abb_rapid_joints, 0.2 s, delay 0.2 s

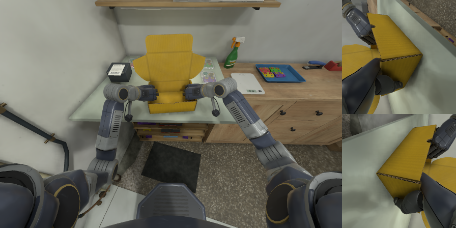R joints 37 50 -62 90 54 -63 -75, 599 -106 24, 70 -10 -71, 0 99 -14, 5, tips 16 43 122, 21 62 125, 4 63 124, -12 62 122, -28 64 109. L joints 20 30 -26 100 32 -78 -81, 575 137 33, 68 20 -70, -18 98 11, 4, tips 12 -48 124, 20 -67 124, 4 -67 125, -13 -66 122, -27 -65 109. Torso joints 503. Base. Camera 102 2 506, 60 1 -80, 2 -100 0
T_ROB_R: MoveAbsJ [37.4,50.2,-61.6,90.3,54.2,-63.1,-74.8], vmax, fine, tool0;
T_ROB_R: g_MoveTo 4.7;
T_ROB_R: Set_thumb [15.8,43.0,122.3];
T_ROB_R: Set_index [21.0,62.5,124.5];
T_ROB_R: Set_middle [4.2,62.8,123.6];
T_ROB_R: Set_ring [-11.9,61.9,121.7];
T_ROB_R: Set_little [-27.7,63.7,109.4];
T_ROB_L: MoveAbsJ [19.6,30.2,-26.1,100.3,31.9,-77.9,-80.8], vmax, fine, tool0;
T_ROB_L: g_MoveTo 3.8;
T_ROB_L: Set_thumb [11.9,-48.1,123.9];
T_ROB_L: Set_index [20.2,-66.8,124.4];
T_ROB_L: Set_middle [3.9,-67.0,124.8];
T_ROB_L: Set_ring [-12.8,-66.4,121.5];
T_ROB_L: Set_little [-27.1,-65.3,109.3];
Set_torso [503.0];
Set_base [0.0,0.0,0.0];

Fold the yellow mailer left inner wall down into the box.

T_ROB_R: MoveAbsJ [38.5,49.1,-61.7,93.3,50.8,-62.8,-72.2], vmax, fine, tool0;
T_ROB_R: g_MoveTo 0.0;
T_ROB_R: Set_thumb [16.3,60.4,113.8];
T_ROB_R: Set_index [19.9,54.0,121.6];
T_ROB_R: Set_middle [4.2,60.3,122.6];
T_ROB_R: Set_ring [-11.9,57.6,119.7];
T_ROB_R: Set_little [-28.2,62.9,109.4];
T_ROB_L: MoveAbsJ [19.6,31.0,-26.4,98.7,34.0,-77.2,-83.9], vmax, fine, tool0;
T_ROB_L: g_MoveTo 0.0;
T_ROB_L: Set_thumb [17.9,-73.6,112.4];
T_ROB_L: Set_index [20.2,-56.9,121.9];
T_ROB_L: Set_middle [3.9,-61.5,123.3];
T_ROB_L: Set_ring [-12.6,-62.8,120.4];
T_ROB_L: Set_little [-27.1,-66.2,109.4];
Set_torso [501.7];
Set_base [0.1,0.0,0.0];
